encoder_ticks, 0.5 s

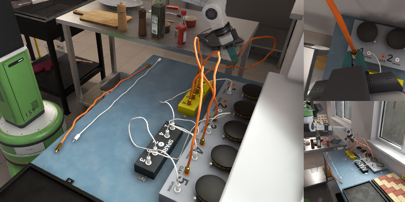R joints -59 74 89 52 -69 -51 -21, 978 327 173, 48 16 -86, 39 -92 5, 13. Torso joints 590. Base. Camera 1152 -726 721, -37 70 -61, 88 48 1
1381,2888,3064,2635,1266,1468,1807,13,590,0,0,2048

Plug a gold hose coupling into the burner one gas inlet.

1426,2792,3075,2514,1318,1658,1878,0,591,0,0,2048
